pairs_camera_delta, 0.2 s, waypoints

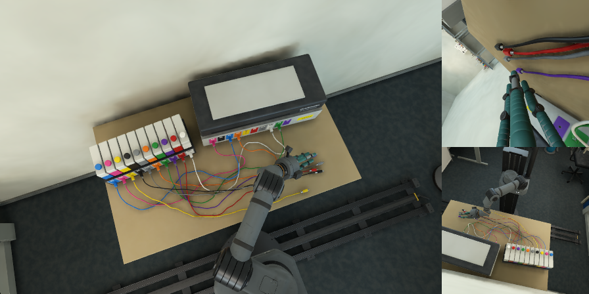R 435 47 1292, 81 -27 52, -38 43 82, 27. Base. Camera 1303, -1 -27 -96

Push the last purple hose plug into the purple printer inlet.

position x=+18 y=-2 z=+21 rotation rx=+0.1 ry=-0.3 rz=-1.0 | base forward=+0 left=+1 turn_left=+0.0
